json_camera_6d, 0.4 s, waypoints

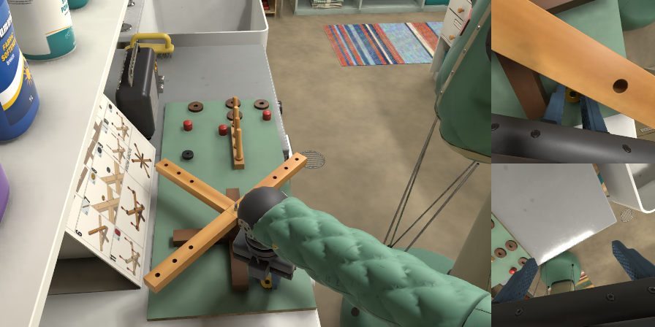R -8 -537 1375, 0 75 66, 24 -64 73, 110. L 42 220 883, 5 67 74, 90 28 -32, 23. Camera 769, 1 -75 -66
{"right": {"position": [-0.008, -0.537, 1.375], "rotation": [-0.971, -0.159, 0.176, 0.237, -0.639, 0.732], "gripper": 0.110}, "left": {"position": [0.042, 0.220, 0.883], "rotation": [0.426, -0.684, 0.592, 0.903, 0.283, -0.322], "gripper": 0.023}}

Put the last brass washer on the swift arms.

{"right": {"position": [-0.008, -0.537, 1.375], "rotation": [-0.971, -0.160, 0.175, 0.237, -0.638, 0.732], "gripper": 0.110}, "left": {"position": [0.042, 0.199, 0.864], "rotation": [0.426, -0.684, 0.592, 0.903, 0.283, -0.322], "gripper": 0.000}}
